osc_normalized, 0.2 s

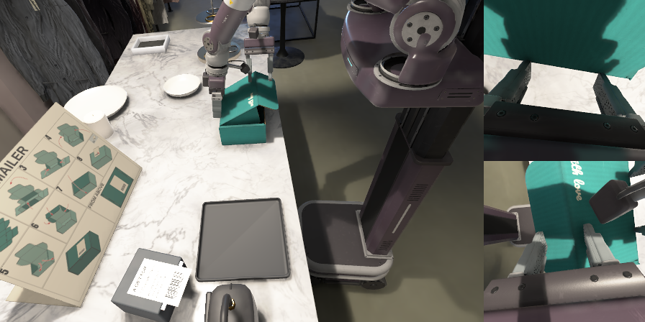R 391 -84 162, -2 46 -89, 100 9 2, 56. L 534 -27 97, 12 1 -99, -10 100 0, 94. Base. Camera 325 761 663, 13 -68 -73, -99 -10 -8

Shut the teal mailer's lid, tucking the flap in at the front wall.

[0.024, -0.001, 0.002, -0.004, 0.007, -0.001, -0.19, 0.000, 0.000, 0.000, 0.000, 0.000, 0.000, -0.99, 0.000, 0.000, 0.000]
